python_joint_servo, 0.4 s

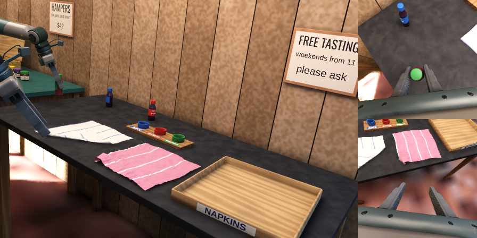R joints 73 82 -71 123 -115 67 -134, 590 -463 169, 57 0 -82, 0 -100 0, 72. L joints 90 46 -94 91 -107 67 -137, 763 304 119, 42 -4 -91, -10 -100 0, 36. Torso joints 669. Base. Camera 485 -1411 501, 48 83 -28, 88 -46 12
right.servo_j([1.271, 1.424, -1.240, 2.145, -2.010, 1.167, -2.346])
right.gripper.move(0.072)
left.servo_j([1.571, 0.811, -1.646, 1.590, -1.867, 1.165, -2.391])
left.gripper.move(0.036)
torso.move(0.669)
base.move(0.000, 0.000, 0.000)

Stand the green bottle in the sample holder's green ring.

right.servo_j([1.269, 1.422, -1.241, 2.138, -2.008, 1.162, -2.351])
left.servo_j([1.571, 0.806, -1.646, 1.583, -1.866, 1.166, -2.393])
left.gripper.move(0.027)
base.move(0.007, -0.010, 0.010)
